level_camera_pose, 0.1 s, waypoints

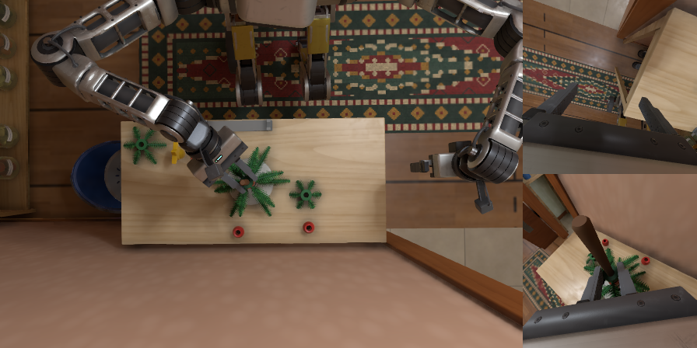R -55 854 -7, 53 67 -52, -70 0 -72, 26. L 379 914 29, 0 100 0, -100 0 -7, 110. Camera 1836, -3 100 1, 100 3 0
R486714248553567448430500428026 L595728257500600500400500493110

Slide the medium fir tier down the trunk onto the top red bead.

R486719248553567448430500428000
